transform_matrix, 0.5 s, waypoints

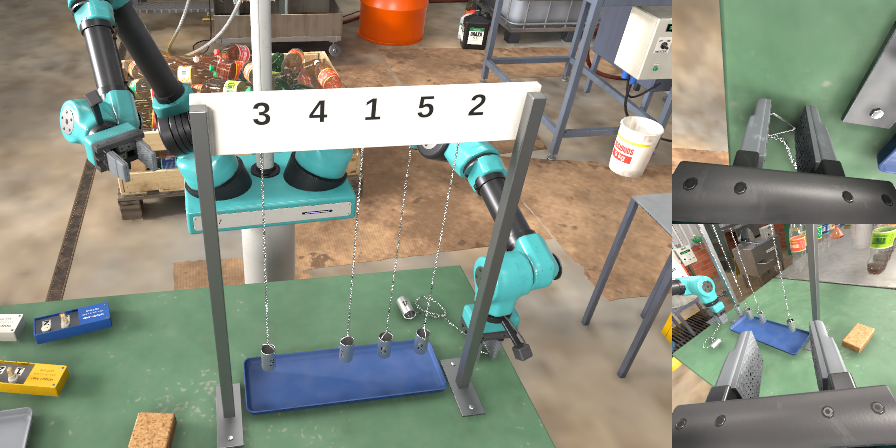R 538 -298 331, 85 53 -7, 53 -85 0, 45. L 809 321 13, 1 1 -100, -5 -100 -1, 26. Camera 1525 -183 910, -78 21 -60, 23 97 4
right matrix: 0.058 0.529 0.846 0.538 0.033 -0.848 0.528 -0.298 0.998 -0.003 -0.066 0.331; gripper: 0.045
left matrix: 0.999 -0.045 0.013 0.809 -0.046 -0.999 0.007 0.321 0.012 -0.008 -1.000 0.013; gripper: 0.026

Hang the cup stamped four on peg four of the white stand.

right matrix: 0.058 0.529 0.847 0.538 0.033 -0.848 0.528 -0.298 0.998 -0.003 -0.067 0.331
left matrix: 0.849 0.024 0.527 0.750 -0.073 -0.984 0.162 0.277 0.523 -0.176 -0.834 0.171; gripper: 0.020
